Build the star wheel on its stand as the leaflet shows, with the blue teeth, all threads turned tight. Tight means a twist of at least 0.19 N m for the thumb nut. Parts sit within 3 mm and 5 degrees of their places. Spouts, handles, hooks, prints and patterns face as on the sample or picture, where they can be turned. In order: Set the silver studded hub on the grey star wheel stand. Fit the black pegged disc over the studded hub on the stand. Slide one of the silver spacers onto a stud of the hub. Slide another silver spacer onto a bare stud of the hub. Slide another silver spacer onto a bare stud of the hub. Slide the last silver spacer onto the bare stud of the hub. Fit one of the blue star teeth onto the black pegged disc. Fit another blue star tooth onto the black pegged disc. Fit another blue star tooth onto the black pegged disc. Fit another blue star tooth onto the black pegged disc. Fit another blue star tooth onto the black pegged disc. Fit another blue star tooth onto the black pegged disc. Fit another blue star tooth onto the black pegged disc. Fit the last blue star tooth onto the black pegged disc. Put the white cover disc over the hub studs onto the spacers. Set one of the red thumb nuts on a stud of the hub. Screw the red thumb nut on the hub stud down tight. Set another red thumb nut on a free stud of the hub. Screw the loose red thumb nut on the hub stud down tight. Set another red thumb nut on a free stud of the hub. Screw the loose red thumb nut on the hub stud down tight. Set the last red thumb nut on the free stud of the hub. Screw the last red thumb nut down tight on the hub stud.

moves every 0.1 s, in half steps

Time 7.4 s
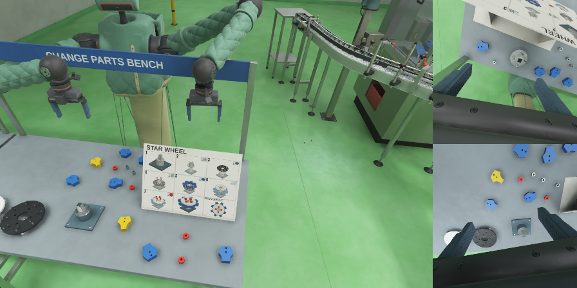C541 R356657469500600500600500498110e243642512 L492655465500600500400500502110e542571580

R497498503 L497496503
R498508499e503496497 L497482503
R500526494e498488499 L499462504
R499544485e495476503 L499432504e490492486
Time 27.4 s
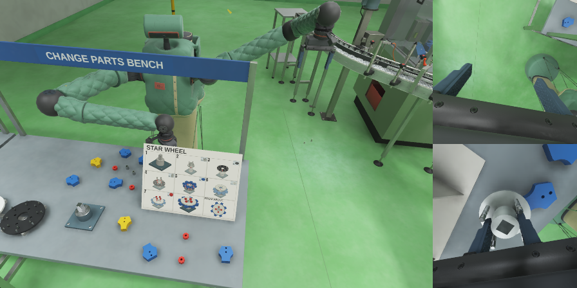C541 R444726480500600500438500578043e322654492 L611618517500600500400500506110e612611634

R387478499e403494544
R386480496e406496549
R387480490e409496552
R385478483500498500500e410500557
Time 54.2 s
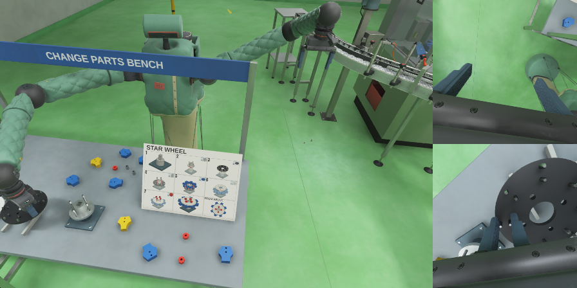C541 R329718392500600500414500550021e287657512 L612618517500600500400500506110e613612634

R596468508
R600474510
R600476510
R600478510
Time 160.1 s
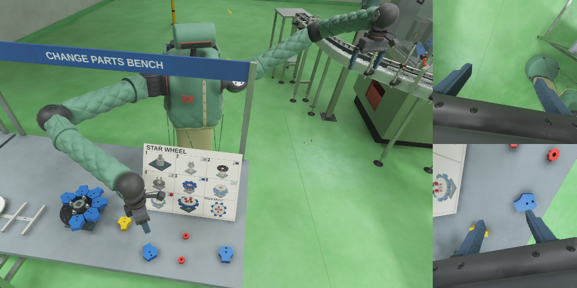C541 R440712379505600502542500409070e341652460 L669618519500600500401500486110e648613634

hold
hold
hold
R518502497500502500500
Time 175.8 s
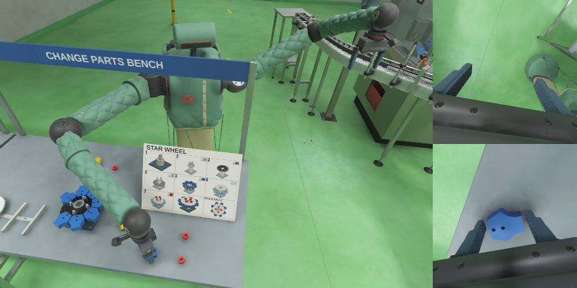C541 R441741364500600500445500583070e352662452 L668618519500600500401500487110e648612635

hold
hold
hold
R499498502500500500460
R499498502500500500460
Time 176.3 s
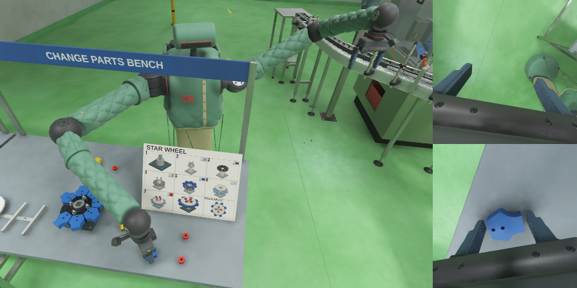C541 R441741364500600500445500583070e352662452 L668618519500600500401500486110e648612635

R497498501500500500460
R497496501500500500460
R497496501500500500490
R499496502500500500490
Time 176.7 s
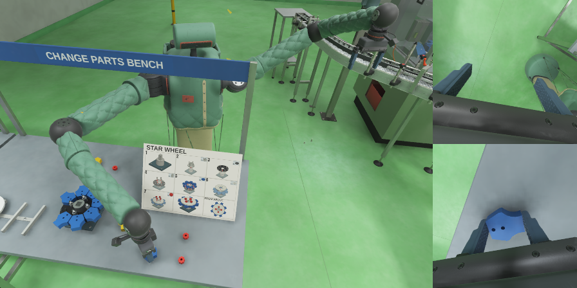C541 R441741364500600500445500583057e352662452 L668618519500600500401500486110e648612635

R499496502500500500490
R497484501
R492470504500498500500
R467456506500490500500
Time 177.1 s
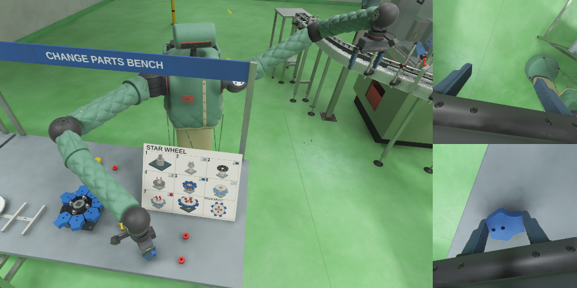C541 R440738364500600500444500583057e352661452 L669618519500600500401500487110e648612635

R437448511500482500500
R412448513501476498500
R404458517500472500500e447486533
R400466516500468500500e446488537
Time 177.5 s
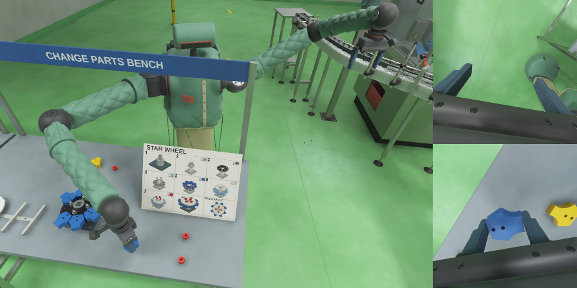C541 R422728367500600500429500571057e340657460 L668618520500600500401500486110e648613635

R400466518500464500500
R398468521500462500500
R402468523500462500500
R403466527500462500500
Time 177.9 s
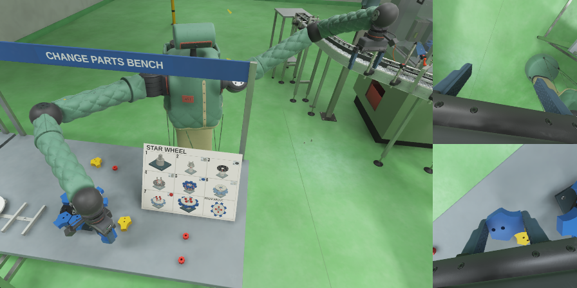C541 R401722371500600500412500548057e326656470 L668618520500600500401500486110e648613634

R400464530500460500500
R402466535500460500500e447496552
R405468538502460501500e452496551
R406468543502460501500e453498552
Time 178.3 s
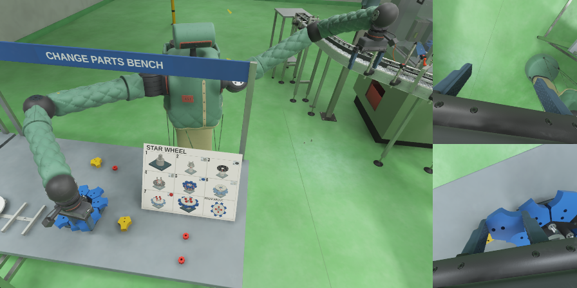C541 R383716377500600500403500524057e313655483 L668618520500600500401500486110e648613634

R410468544500462500500
R408466550500462500500
R409468552500464500500
R410476557500468500500
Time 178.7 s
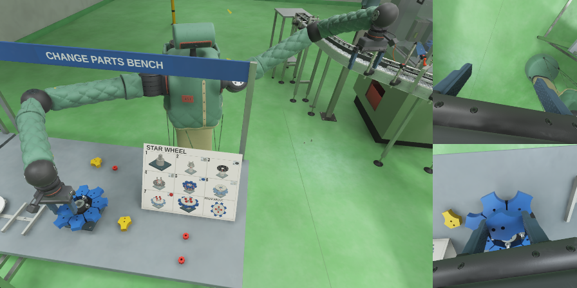C541 R362709389500600500400500493057e302657498 L668618520500600500401500486110e648613634

R412484555500470500500
R426508545500474500500
R445532533502480501500
R471550518502490501500e491512516
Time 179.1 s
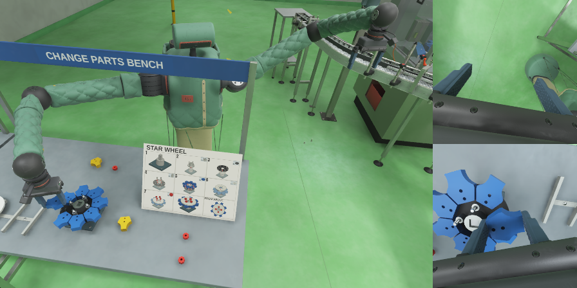C541 R349711397500600500403500477057e294660510 L668618520500600500401500486110e648613634

R489552507e501504498
R499532502e501506496
R501510503e505502491
hold
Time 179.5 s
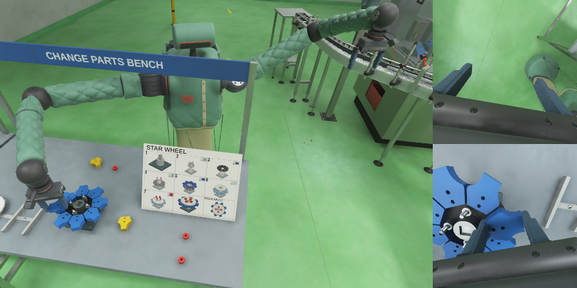C541 R348719398500600500403500476057e293661512 L668618519500600500401500487110e648613634

hold
hold
R499502502
R499506502
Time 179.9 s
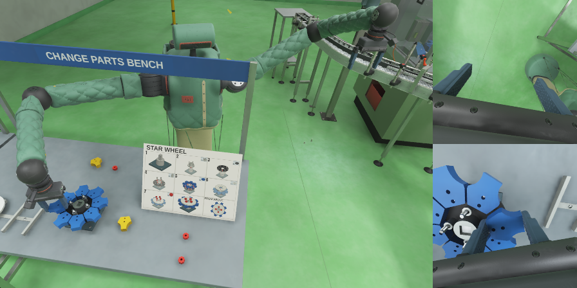C541 R348719398500600500403500476057e293661512 L668618519500600500401500487110e648613634

R499508502
R499508502498502499500
R499508504
R499508504500500500500
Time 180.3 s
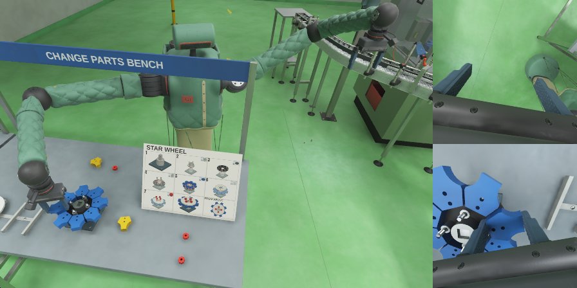C541 R348721398500600500403500477057e293662512 L668618519500600500401500487110e648613634

R499508502
R499510502
R499510502
R499506502
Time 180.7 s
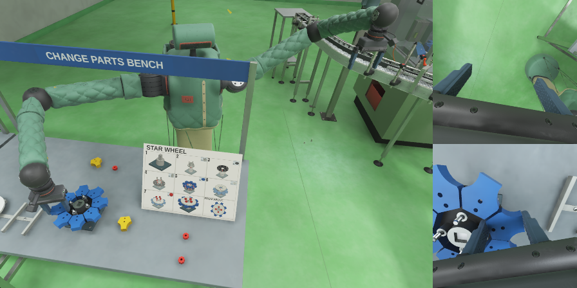C541 R348724398500600500403500477057e293663512 L668618519500600500401500486110e648613634

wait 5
R501498503
hold
hold
R501496503
hold
R501496503500500500513
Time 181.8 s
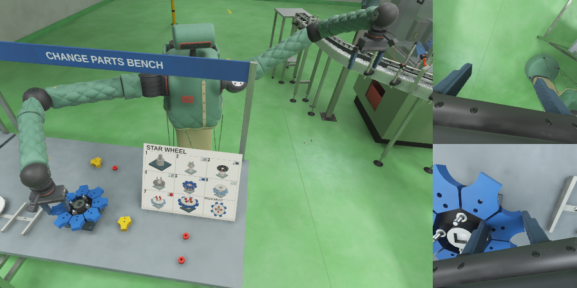C541 R348724398500600500403500477057e293663512 L668618519500600500401500487110e648613634

hold
hold
hold
R499496502
R499484502
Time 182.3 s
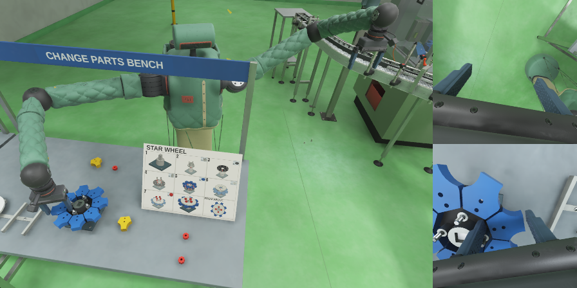C541 R348724398500600500403500477070e293663512 L668618519500600500401500486110e648613634

R499468502
R499452502
R492444504
R463458509500496500500
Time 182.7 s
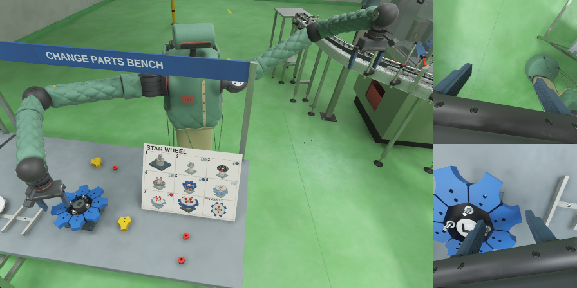C541 R348717398500600500403500477070e293661512 L668618519500600500401500486110e648613634

R429476517500490500500
R404496523500486500500e480504542
R395508526500482500500
R395516526500480500500
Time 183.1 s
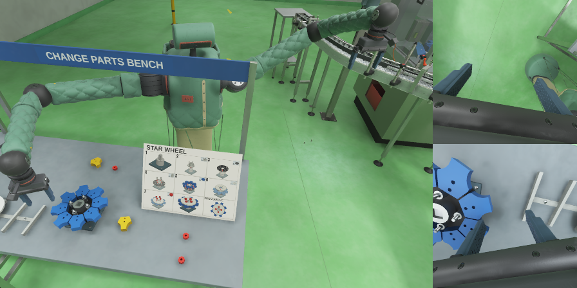C541 R333713401500600500405500469070e289663521 L668618519500600500401500487110e648613634

R395520525500480500500
R400518524500480500500
R397518525500478500500
R396518527499478502500
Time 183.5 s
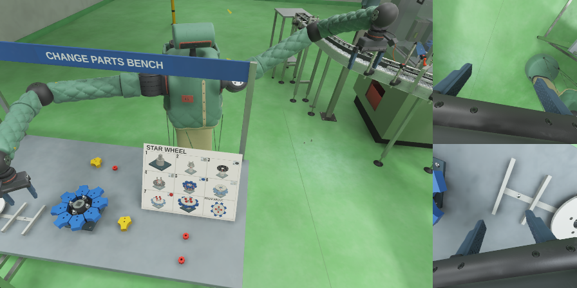C541 R311718406501600500411500455070e285666531 L668618519500600500401500486110e648613634

R397518525499478502500
R400516524500480500500
R400518524500480500500
R400520524499482502500
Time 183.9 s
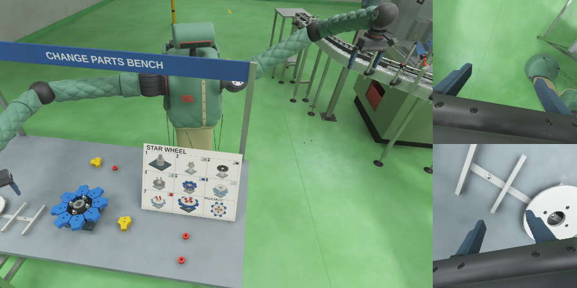C541 R286723412501600500420501440070e283669538 L668618519500600500401500486110e648613634

R400522524499482502500
R412530524500486500500
R431534519500490500500
R461530510499494502500
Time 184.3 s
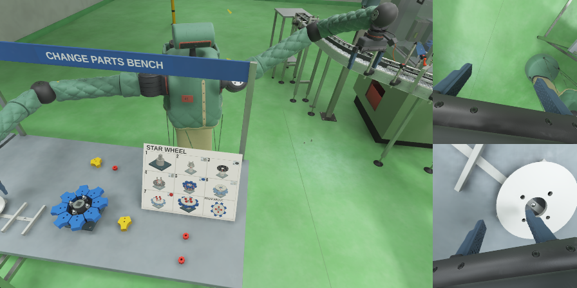C541 R268730416501600500427501432070e282670542 L668618519500600500401500486110e648613634

R488522504
hold
R504498501
hold
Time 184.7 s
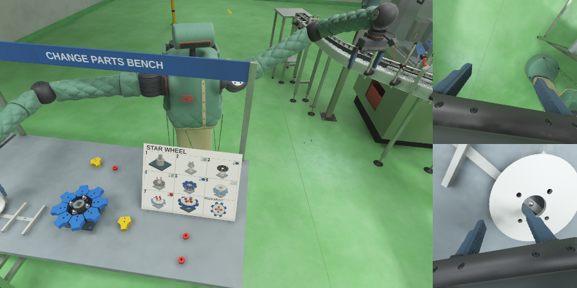C541 R266733417500600500428500431070e282670542 L668618519500600500401500487110e648613634

hold
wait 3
R504496501
hold
hold
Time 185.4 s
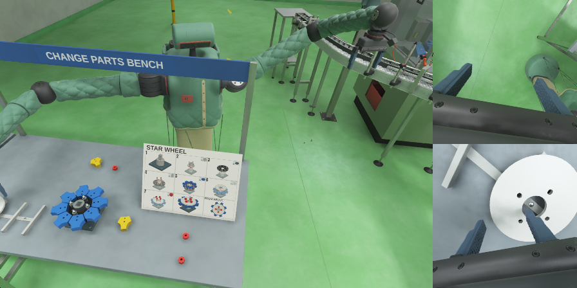C541 R266733417500600500427500431070e282670542 L668618519500600500401500486110e648613634

hold
R503498497500504500500
R505502491500510500500
R506508487500514500500
R505514491500516500500
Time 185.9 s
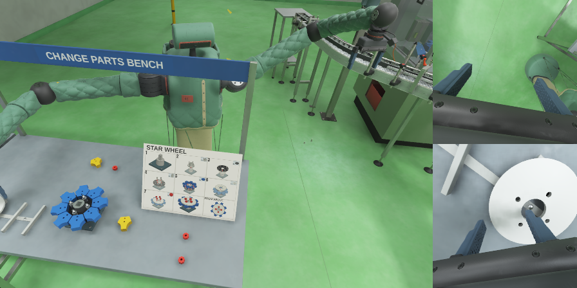C541 R267734415500600500423500436070e282670539 L668618519500600500401500486110e648613634

R503516497
R500514500
R499508502
R501500503
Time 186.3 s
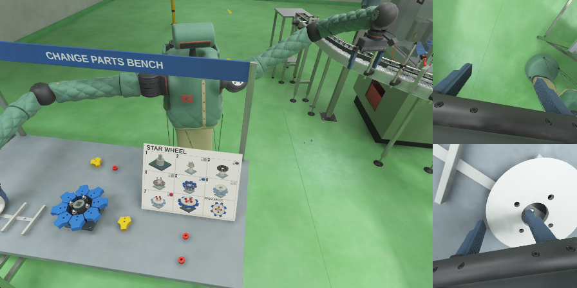C541 R267738414500600500421500439070e283671538 L668618519500600500401500487110e648613634

hold
hold
R501496503500502500460
R501496503500502500460
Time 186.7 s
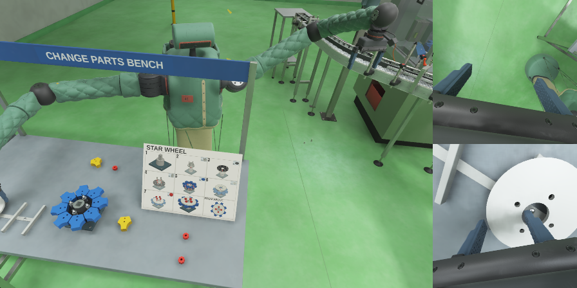C541 R267738414500600500420500440060e283671538 L668618519500600500401500486110e648613634

R501496503500500500460
R501496503498500499490
R501494503498500499490
R501482503500500500490
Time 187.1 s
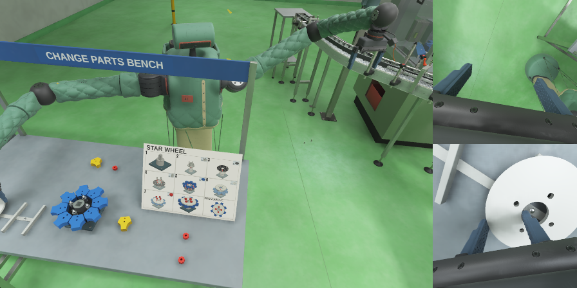C541 R267738414501600500420500440059e282671539 L668618519500600500401500486110e648613634

R508468501
R536456499
R570450500499500502500
R592454501
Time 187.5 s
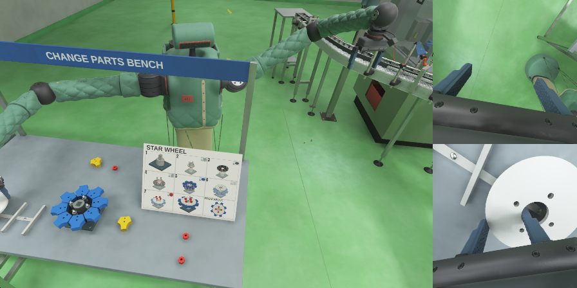C541 R274731413500600500420500440059e282670540 L668617519500600500401500486110e648613634

R603462500
R610470498e504490487
R612472499e506488483
R609474500e505488478 Le500496494
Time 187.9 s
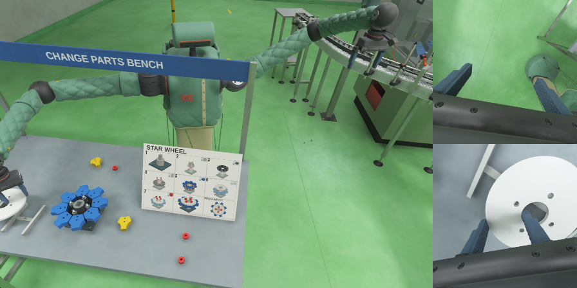C541 R299724413499600500420500440059e283668539 L668618519500600500401500486110e648612634

R607476501
R614470499
R612472499500502500500
R608476499
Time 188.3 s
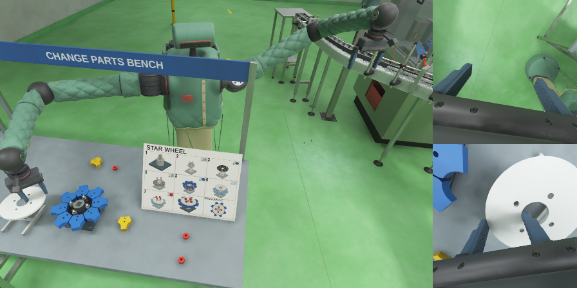C541 R322720413500600500420500441059e284667534 L668618519500600500401500487110e648612634

R612474499
R608474499e517484453
R608474499e517482453
R608472499e521476448
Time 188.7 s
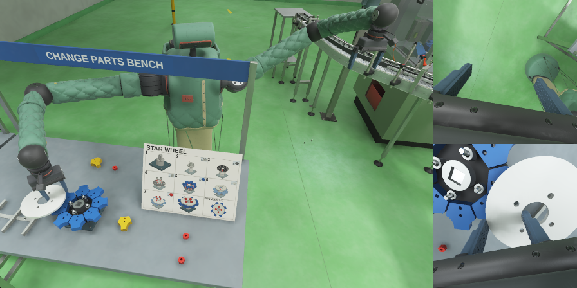C541 R342715412500600500420500441059e287664525 L668618519500600500401500487110e648612634

R609474500
R609476500
R608480499
R595492500
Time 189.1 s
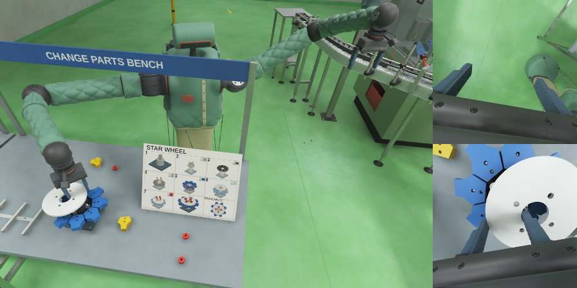C541 R368711411500600500420500441059e292660514 L668618519500600500401500487110e648612634

R580504499
R546514500
R514516502
R499512504
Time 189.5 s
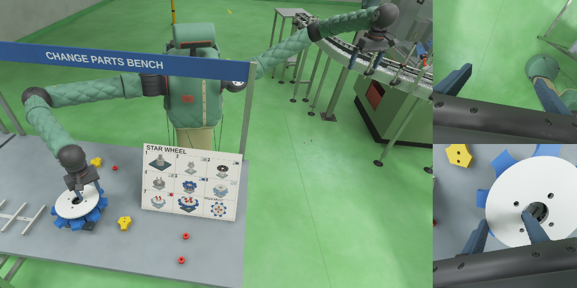C541 R377714411500600500420500441059e295660508 L668618519500600500401500487110e648612634

hold
hold
hold
hold
hold
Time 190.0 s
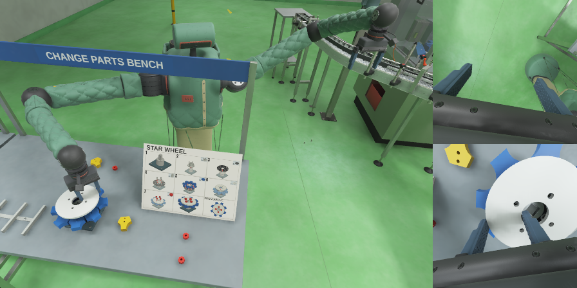C541 R377714411500600500420500441059e295660508 L668618519500600500401500486110e648612634

R496498501
hold
R495498503
hold
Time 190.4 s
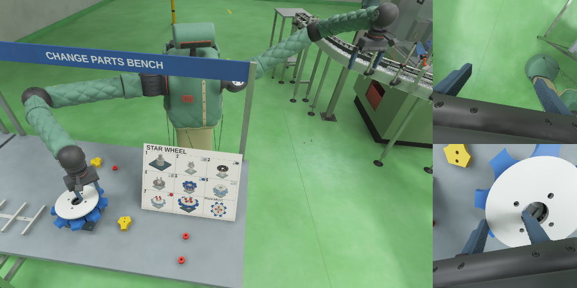C541 R376715411500600500420500441059e295660508 L668618519500600500401500486110e648612634

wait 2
R499498502500502500500
R500498500500504500500
R498500499500504500500e504492493
R497504501
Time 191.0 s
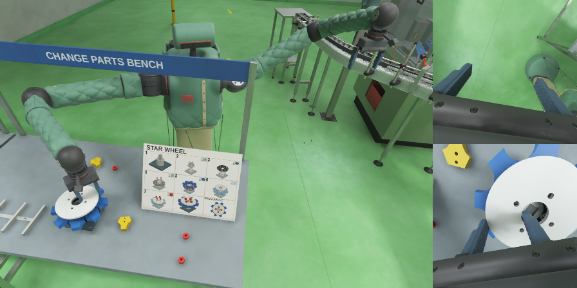C541 R376715411500600501418500442059e295660508 L668618519500600500401500486110e648612634

R499508502
R499510502
R497508501
R497508501
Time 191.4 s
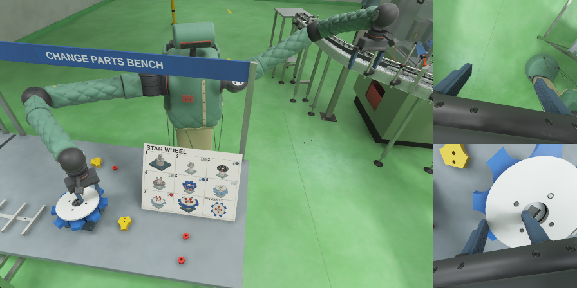C541 R376717411500600501418500442059e295660508 L668618519500600500401500486110e648612634

R499508502
R499508502
hold
hold
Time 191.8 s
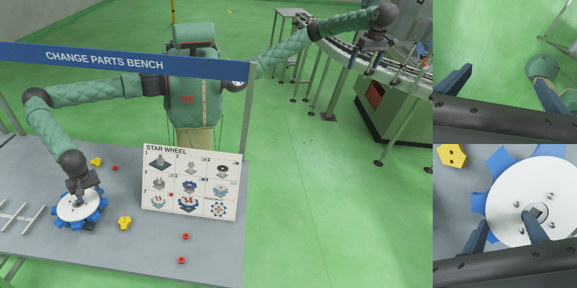C541 R376719411500600501418500442059e295660508 L668618519500600500401500486110e648612634

R499498504500500500510
R499498504500500500509
hold
R497498501
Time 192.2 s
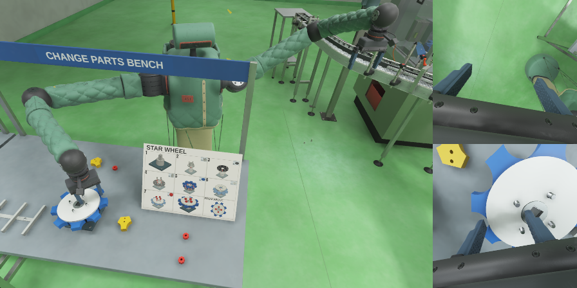C541 R376719411500600501418500442068e295660508 L668618519500600500401500486110e648612634

hold
R497486501
R499468502
R522464509493494496500
R556476523487484489500
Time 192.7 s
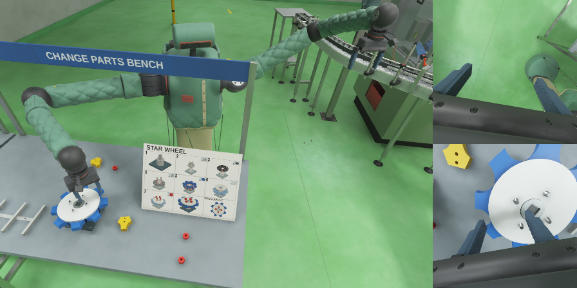C541 R377715411500600500418500442068e295660508 L668618519500600500401500486110e648612634

R584496534480472483500
R594514539476464477500e495512509
R596526546476460471500e490516518
R594528554475458467500e484516529
